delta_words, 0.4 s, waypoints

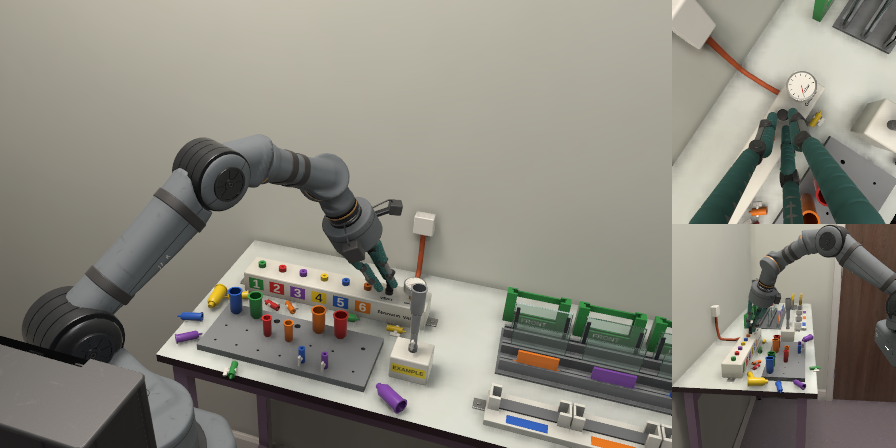R 116 733 1043, 43 88 22, 78 -24 -59, 20. Base. Camera 1641, 1 50 87, 100 -2 0

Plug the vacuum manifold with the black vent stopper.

R down 19 tipnear 1 tipleft 1 close 11 B500500500
